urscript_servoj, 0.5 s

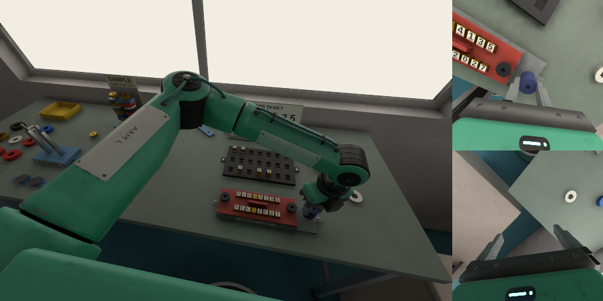R joints 100 90 -82 110 -84 107 -124, 429 -549 232, -1 -1 -100, 58 81 -1, 110. L joints 95 -11 -104 91 95 -76 -60, 415 -201 58, 0 1 -100, 33 -94 0, 33. Torso joints 619. Base. Camera 134 10 561, 69 12 -72, 17 -99 0
servoj([1.7456, 1.5752, -1.4366, 1.9183, -1.4701, 1.8656, -2.1617]) # right
rq_move(0) # right
servoj([1.6611, -0.1867, -1.8068, 1.5911, 1.6536, -1.3205, -1.0436]) # left
rq_move(179) # left
set_torso([0.619])
set_base([0.000, 0.000, 0.0000])

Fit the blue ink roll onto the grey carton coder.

servoj([1.6435, -0.1878, -1.8220, 1.5884, 1.6354, -1.3079, -1.0419]) # left
rq_move(183) # left
set_base([0.000, 0.000, -0.0003])
